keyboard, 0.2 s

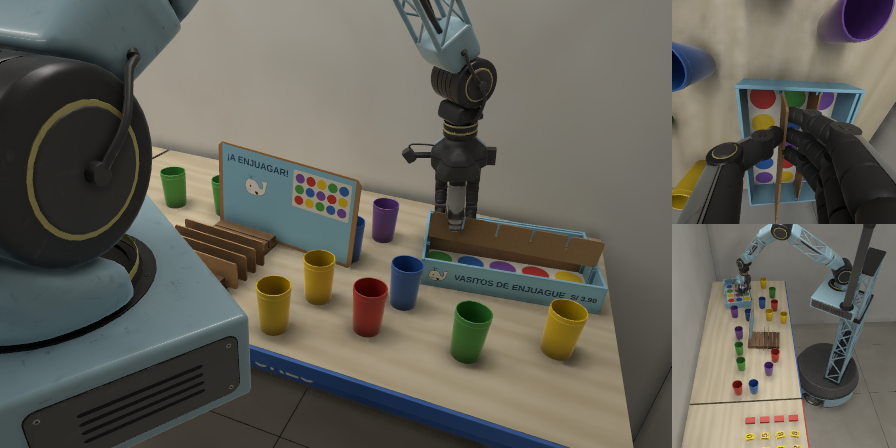R 260 462 880, 13 99 8, 21 -10 97, 0, tips 0 -12 175, 30 9 178, 0 9 178, -30 9 178. Base. Camera 584, 3 49 87, 100 -5 0

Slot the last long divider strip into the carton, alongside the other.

> f6
